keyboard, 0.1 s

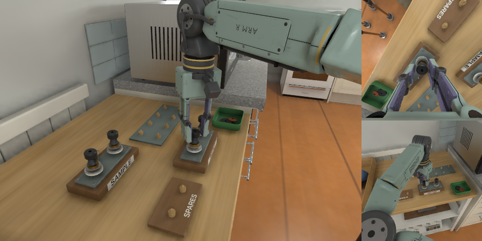R 37 280 470, 0 100 0, -95 0 -31, 32. Camera 369, 0 48 88, 100 -1 0

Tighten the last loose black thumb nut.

> e3 x12
